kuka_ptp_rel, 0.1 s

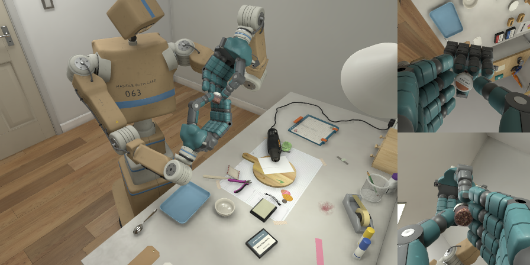R joints 54 -7 55 132 -87 72, 541 142 1160, -35 68 64, 24 73 -65, 20, tips 0 -27 179, 43 19 184, 14 19 184, -14 19 184, -43 19 184. L joints 65 50 107 94 -110 -114, 523 174 1195, 30 -57 -76, 95 15 26, 32, tips 0 31 180, 43 -28 184, 14 -28 184, -14 -28 184, -43 -28 184. Torso joints 418. Camera 1215 -252 1605, -72 36 -59, 44 90 0

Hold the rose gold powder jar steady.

R: GRIP(5.1)
L: PTP_REL {A1 -0.02, A2 -0.12, A3 -0.01, A4 -0.13, A5 -0.03, A6 -0.02}
L: GRIP(25.6)
L: SET_thumb({thumb_x 0.0, thumb_y -2.7, thumb_z 0.0})
L: SET_index({index_x 0.0, index_y 2.9, index_z 0.0})
L: SET_middle({middle_x 0.0, middle_y 2.9, middle_z 0.0})
L: SET_ring({ring_x 0.0, ring_y 2.9, ring_z 0.0})
L: SET_little({little_x 0.0, little_y 2.9, little_z 0.0})
